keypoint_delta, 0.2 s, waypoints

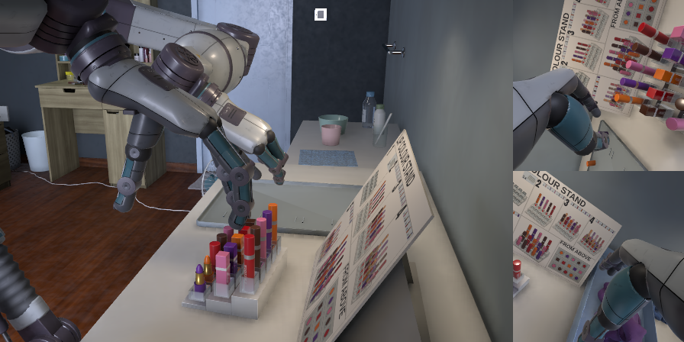R -88 209 550, 0 100 0, 97 0 -23, 119, tips 21 -14 152, 30 130 154, 6 130 155. L 18 289 915, 38 82 43, -78 4 62, 18, tips 21 -31 154, 23 -85 155, 8 -54 93. Base. Camera 462, 0 30 96, 100 0 0

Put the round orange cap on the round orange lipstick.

R500500500500500500500500500t500500500i500500500 L549495539495499503490500512t500501500i500499500m500500500 B500500500
